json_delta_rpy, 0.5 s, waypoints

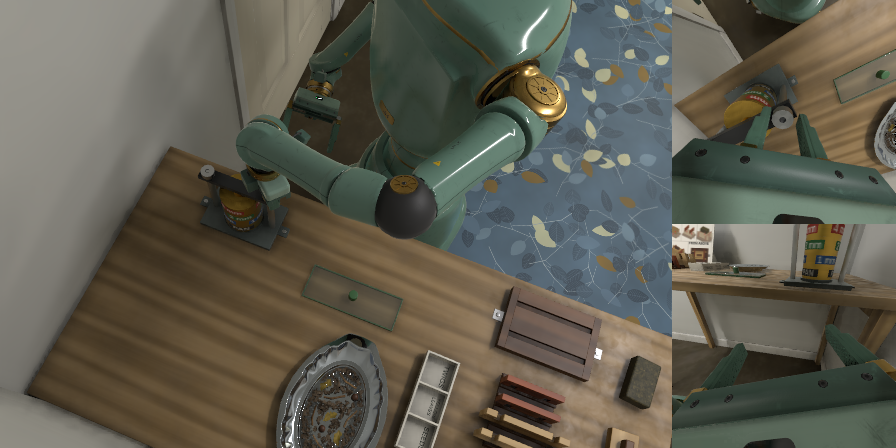R 291 -110 768, 63 76 -13, 76 -59 26, 110. L 476 78 978, 0 0 -100, 1 100 0, 37. Base. Camera 660 576 2083, -23 -32 -92, -88 47 6

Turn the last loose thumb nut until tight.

{"right": {"position": {"x": -0.2, "y": 0.1, "z": 0.1}, "rotation": {"roll": 0.0, "pitch": 0.2, "yaw": 0.0}}, "left": {"position": {"x": -0.5, "y": -0.8, "z": 0.5}, "rotation": {"roll": 0.2, "pitch": -0.1, "yaw": 62.5}}}
